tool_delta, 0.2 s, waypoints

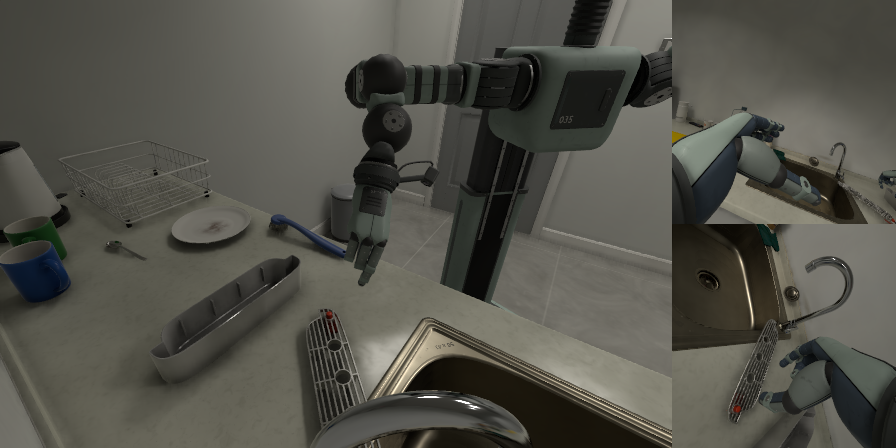R 40 287 373, -19 98 5, -12 3 -99, 27, tips 13 12 105, 13 67 105, 5 37 62, -8 34 56. L 669 98 447, -95 25 -16, -7 35 93, 81, tips 13 10 103, 18 -89 104, 3 -89 105, -11 -90 102. Camera 436, 0 50 87, 100 0 0

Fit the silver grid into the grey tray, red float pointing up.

R498521524493478486500t500500500i500500500m500500500r500500500 L500500500500500500500
